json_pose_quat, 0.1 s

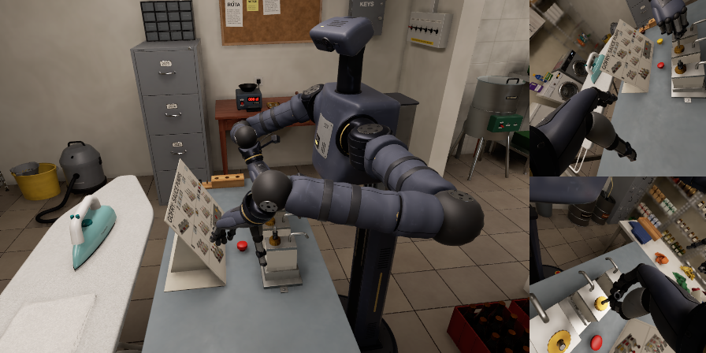R 303 41 217, -4 0 -100, -36 93 1, 8, tips 15 35 124, 24 57 126, 6 58 125, -10 42 56, -22 42 51. L 419 380 312, 0 0 -100, -57 82 0, 96, tips 15 12 123, 21 -106 124, 4 -106 125, -13 -107 122, -28 -104 102. Base. Camera 465 991 807, -14 -88 -46, -99 16 -2
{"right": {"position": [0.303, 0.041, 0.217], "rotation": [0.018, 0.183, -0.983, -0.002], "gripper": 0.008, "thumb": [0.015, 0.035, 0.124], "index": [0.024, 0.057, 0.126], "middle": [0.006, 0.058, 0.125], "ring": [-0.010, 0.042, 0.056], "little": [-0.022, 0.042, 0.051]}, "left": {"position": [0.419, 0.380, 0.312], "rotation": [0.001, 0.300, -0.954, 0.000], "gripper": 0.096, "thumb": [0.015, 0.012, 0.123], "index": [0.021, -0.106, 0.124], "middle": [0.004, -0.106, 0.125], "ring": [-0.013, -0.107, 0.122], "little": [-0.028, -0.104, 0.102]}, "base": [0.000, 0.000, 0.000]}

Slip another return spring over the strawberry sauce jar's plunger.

{"right": {"position": [0.303, 0.041, 0.212], "rotation": [0.021, 0.183, -0.983, 0.001], "gripper": 0.000, "thumb": [0.016, 0.043, 0.122], "index": [0.022, 0.051, 0.124], "middle": [0.007, 0.055, 0.124], "ring": [-0.010, 0.042, 0.057]}, "left": {"position": [0.419, 0.381, 0.312]}}
